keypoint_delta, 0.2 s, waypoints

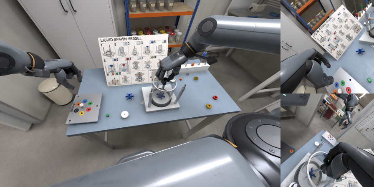R 124 344 337, -2 100 2, -99 -2 -14, 10, tips 17 34 123, 25 61 124, 6 60 124, -13 42 57. L -279 309 286, 1 100 0, -18 0 -98, 14, tips 16 -25 123, 25 -67 125, 6 -43 75, -13 -40 66. Base. Head -15 54. Camera 533, 0 81 59, 100 0 0

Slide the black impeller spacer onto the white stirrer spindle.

R500518499490500499510500502t502523491i499489496m500487493r500501499 L500500500501500504499500495t500500500i500501500m500500500r500500500
